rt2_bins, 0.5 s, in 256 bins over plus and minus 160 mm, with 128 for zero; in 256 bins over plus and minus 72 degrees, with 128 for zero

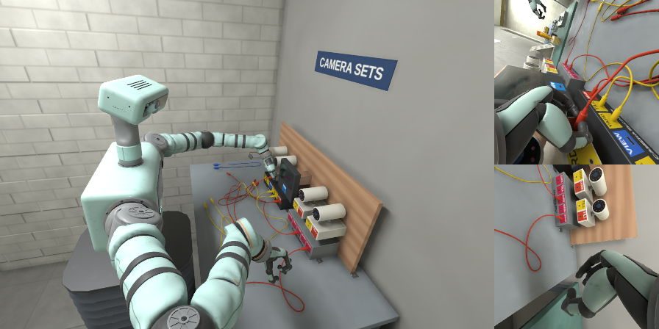R 411 -304 192, 20 -44 -88, 91 42 -1, 11, tips 14 22 91, 15 56 92, 6 36 62. L 622 294 125, 39 0 -92, 0 100 1, 6, tips 17 -24 91, 16 -47 93, 6 -38 52. Base. Camera 181 -668 779, 25 84 -48, 96 -26 5

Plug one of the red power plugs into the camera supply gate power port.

0 127 128 128 128 128 128 218 128 128 128 128 128 128 128 128 128 68 123 146 128 128 119 212 126 129 129 127 120 127 128 129 135 128 128 128
